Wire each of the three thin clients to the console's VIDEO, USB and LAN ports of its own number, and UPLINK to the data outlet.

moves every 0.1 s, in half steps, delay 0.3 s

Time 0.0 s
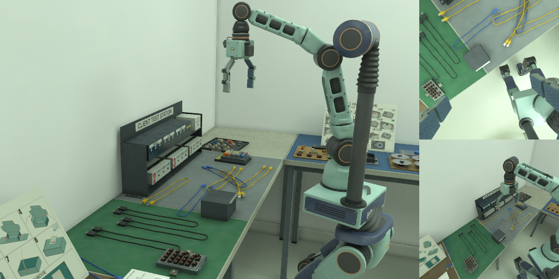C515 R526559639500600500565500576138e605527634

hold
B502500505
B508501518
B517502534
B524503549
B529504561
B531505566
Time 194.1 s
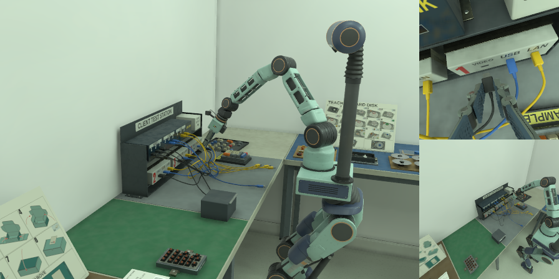C515 R494660788452586517534500594020e585546735

R494498503
R491498504
R490498506501502498500
R490498506
R489498503
R489500503
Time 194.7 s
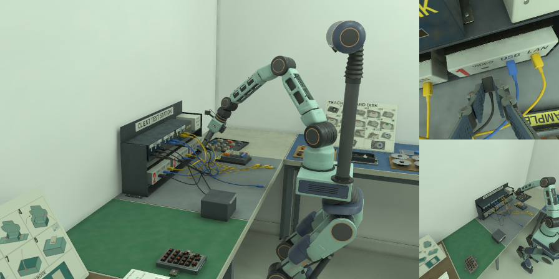C515 R493659788452586517534500594020e584547735

R489500503
R489500503
R488500505
R486500506
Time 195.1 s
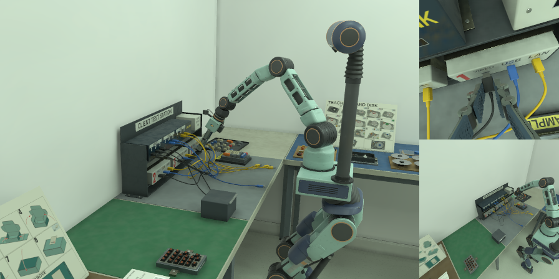C515 R491659789453586518535499594020e582547735

R483500507
R480500508501500503500
R478500509
R474500511
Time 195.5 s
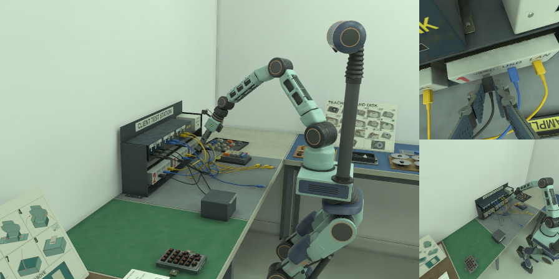C515 R490659789454587517535500594020e581548735

R469500511
R469500511
hold
hold
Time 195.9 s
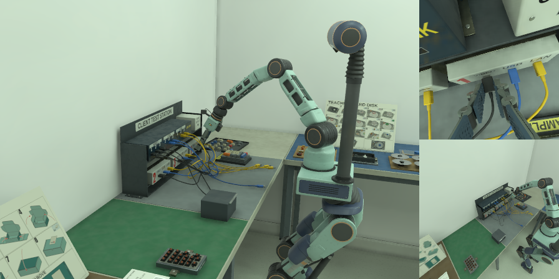C515 R489659790455588516534500594020e580549735

R491500504
R503502499
R505502498
hold
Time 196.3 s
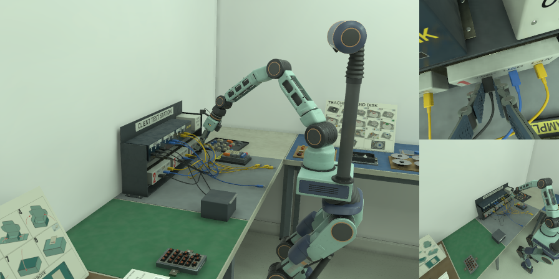C515 R488659790455588516534500594020e579550736

hold
R503500499498500499510
R504500500498500499509
hold
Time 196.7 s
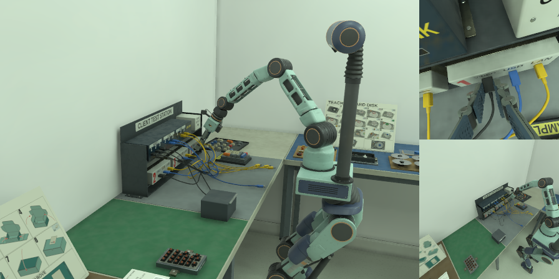C515 R489659790452586518534500594020e581549736

hold
R501498498
R509488496
R520478492
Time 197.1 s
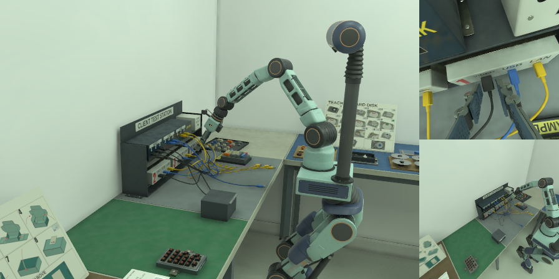C515 R489659790453586517534500594029e582549736

R532472490500506500500
R540470487501516498491
R552470482499530497500
R563470479499546497500
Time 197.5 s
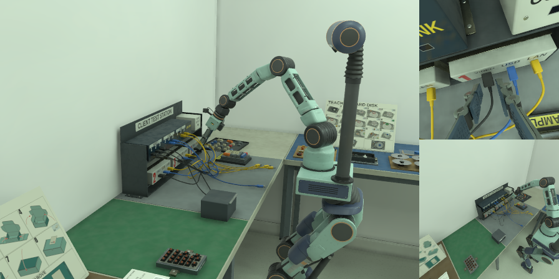C515 R492656789453586517535500594029e584546735

R572476479497556496500
R574482480497562496500
R573490481498564495500
R570494482498566495500
